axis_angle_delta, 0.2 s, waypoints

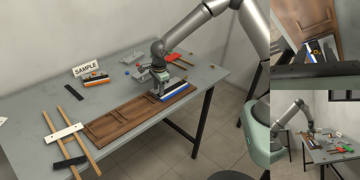R 523 -110 64, -5 -4 -100, 56 -83 0, 44. Camera 481 813 768, 13 -78 -61, -99 -17 0

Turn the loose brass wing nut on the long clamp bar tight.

position: 0.6 -0.7 0.0; rotation: 0.60 -0.80 0.00 3.3; gripper: 0.4
